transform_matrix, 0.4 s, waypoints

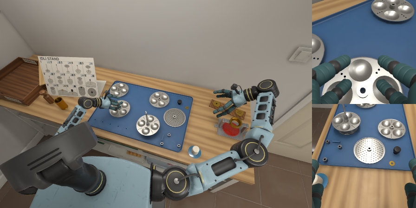R 473 -470 256, 13 75 -65, 98 -17 0, 112, tips 19 -66 131, 19 66 131, -19 66 131, -19 -66 131. L 595 123 85, 49 -63 -60, -79 -61 0, 34, tips 19 25 131, 19 -25 131, -19 -25 131, -19 25 131. Base. Camera -13 -201 892, 60 6 -80, 6 -100 -4
right matrix: 0.114 0.985 0.132 0.473 0.636 -0.175 0.752 -0.470 0.763 -0.002 -0.646 0.256; gripper: 0.112; thumb: 0.019 -0.066 0.131; index: 0.019 0.066 0.131; middle: -0.019 0.066 0.131; ring: -0.019 -0.066 0.131
left matrix: 0.371 -0.790 0.488 0.595 -0.476 -0.613 -0.631 0.123 0.797 0.002 -0.604 0.085; gripper: 0.034; thumb: 0.019 0.025 0.131; index: 0.019 -0.025 0.131; middle: -0.019 -0.025 0.131; ring: -0.019 0.025 0.131
base: 0.000 0.000 0.000

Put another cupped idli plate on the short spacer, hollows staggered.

right matrix: 0.114 0.985 0.132 0.472 0.636 -0.174 0.751 -0.470 0.763 -0.002 -0.647 0.256
left matrix: 0.372 -0.787 0.492 0.595 -0.478 -0.617 -0.626 0.123 0.796 -0.003 -0.605 0.073
